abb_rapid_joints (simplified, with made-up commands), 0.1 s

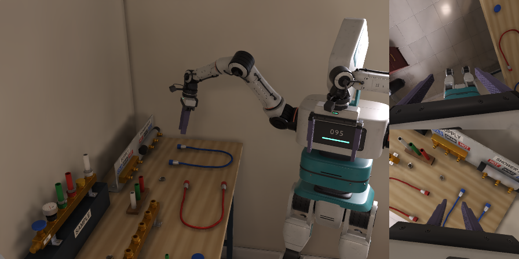R joints 153 24 86 97 46 61 116, 137 -689 208, 18 -15 -97, -78 -62 -5, 46. L joints 143 11 -104 79 141 -98 66, 372 19 368, 0 0 -100, 0 -100 0, 128. Torso joints 360. Camera 1586 178 1010, -79 -44 -43, -47 88 -3
T_ROB_R: MoveAbsJ [152.8,23.7,85.5,97.0,46.3,61.4,116.1], v10, fine, tool0;
T_ROB_R: g_MoveTo 45.6;
T_ROB_L: MoveAbsJ [142.9,11.1,-103.8,79.5,141.0,-98.5,65.7], v10, fine, tool0;
T_ROB_L: g_MoveTo 128.0;
Set_torso [360.1];

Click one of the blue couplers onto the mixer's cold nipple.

T_ROB_R: MoveAbsJ [152.5,31.0,80.6,95.6,53.4,57.5,112.6], v400, fine, tool0;
T_ROB_L: MoveAbsJ [142.9,11.1,-103.9,79.4,141.0,-98.5,65.7], v10, fine, tool0;
